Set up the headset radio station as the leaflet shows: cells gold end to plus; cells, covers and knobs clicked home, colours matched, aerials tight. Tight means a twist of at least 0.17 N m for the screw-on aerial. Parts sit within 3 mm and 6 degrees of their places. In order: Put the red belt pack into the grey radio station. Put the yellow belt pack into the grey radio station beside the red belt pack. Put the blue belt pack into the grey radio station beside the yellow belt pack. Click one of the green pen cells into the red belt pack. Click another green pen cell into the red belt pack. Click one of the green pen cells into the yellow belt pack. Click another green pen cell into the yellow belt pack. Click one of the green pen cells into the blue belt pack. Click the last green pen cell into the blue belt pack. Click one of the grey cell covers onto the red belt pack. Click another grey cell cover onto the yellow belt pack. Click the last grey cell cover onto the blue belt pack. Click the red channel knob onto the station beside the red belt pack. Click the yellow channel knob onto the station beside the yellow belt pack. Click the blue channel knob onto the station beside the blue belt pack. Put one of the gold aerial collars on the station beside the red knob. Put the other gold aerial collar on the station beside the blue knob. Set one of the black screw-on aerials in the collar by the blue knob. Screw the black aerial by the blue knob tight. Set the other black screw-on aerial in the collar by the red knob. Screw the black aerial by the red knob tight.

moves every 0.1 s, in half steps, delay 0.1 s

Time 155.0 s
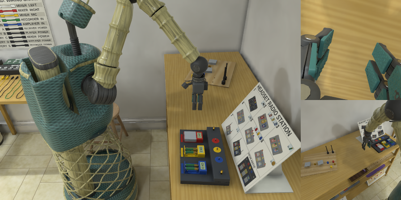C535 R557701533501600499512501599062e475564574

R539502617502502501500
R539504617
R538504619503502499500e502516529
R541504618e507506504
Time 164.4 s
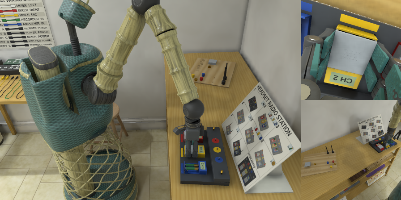C535 R537713455501600500510500600056e493562518

hold
hold
R499506502
R500500500500500500510
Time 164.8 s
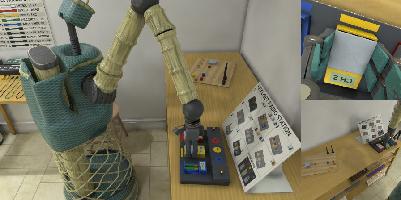C535 R537713455501600500509500600055e492562517

hold
R497498501
R497498501
hold
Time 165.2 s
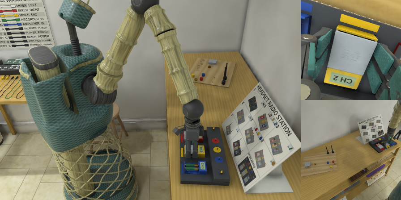C535 R537713455501600500509500600066e492562517

hold
R500484500
R500468504
R505454519e484488544
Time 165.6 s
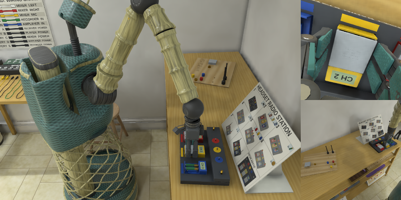C535 R537710455501600500510500600066e490561519

R511448537e483488562
R520456565
R528468588500502500500
R534482605500504500500
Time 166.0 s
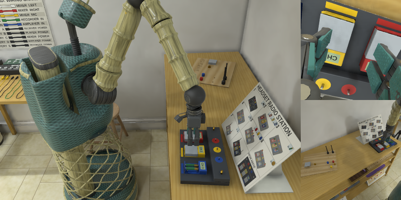C535 R541701468502600500510500599066e486559535

R537492616502504501500e494510595
R538498619502504501500e496514595
R540502620502504501500
R540502620502504501500
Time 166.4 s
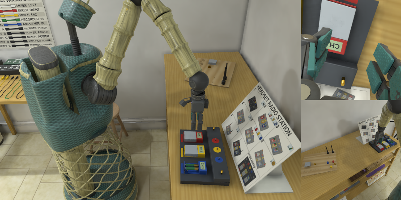C535 R549700493501600499513501599066e485561556

R540502620501504498500
R539502621501504498500e486524584
R537502620503506499500e487528583
R540502620503506499500e487528575
